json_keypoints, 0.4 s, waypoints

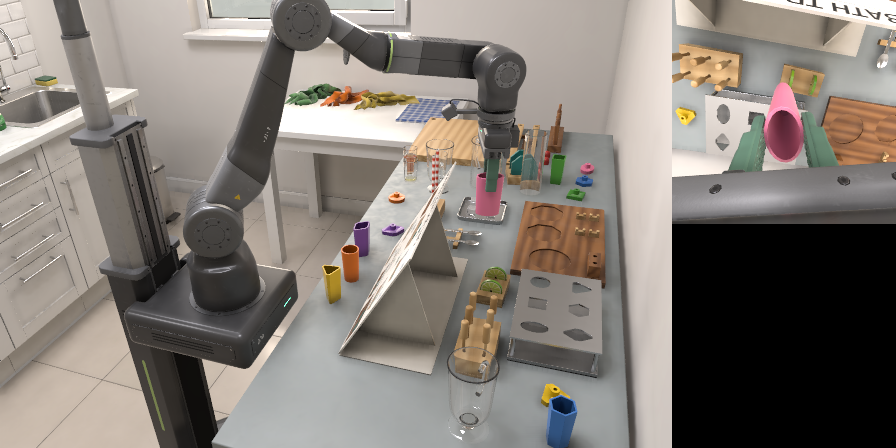R 574 221 1157, -1 0 -100, -26 97 0, 32. Base. Camera 695 -865 1685, -34 80 -50, 93 36 -6
{"arm": {"points": [575.2, 221.0, 1276.6, 580.6, 196.3, 1156.5, 567.3, 246.2, 1156.7]}, "base": [0.0, 0.0, 0.000]}

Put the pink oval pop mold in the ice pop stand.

{"arm": {"points": [653.7, 137.5, 1183.7, 654.4, 127.7, 1063.7, 652.6, 147.8, 1063.8]}, "base": [0.1, 0.0, 0.000]}
